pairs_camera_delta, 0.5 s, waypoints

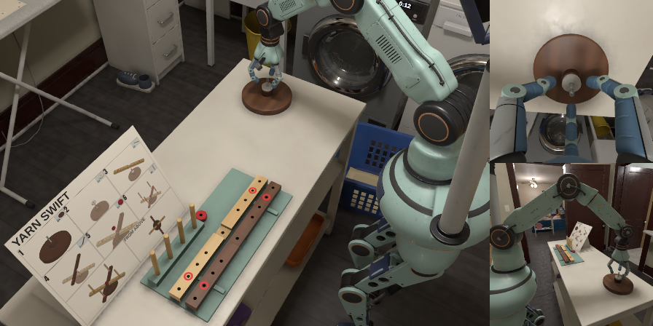R 76 -284 1686, -2 65 76, -59 -62 52, 54, tips 0 -36 146, 30 17 147, -31 17 146. Base. Camera 1182, 0 -65 -76

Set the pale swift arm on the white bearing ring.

position x=-12 y=+24 z=-121 rotation rx=+6.3 ry=-10.5 rz=+0.5 grip=+4 thumb thumb_x=+0 thumb_y=-1 thumb_z=+0 index index_x=+2 index_y=+1 index_z=+0 middle middle_x=-2 middle_y=+1 middle_z=+0 | base forward=+0 left=+0 turn_left=+0.0
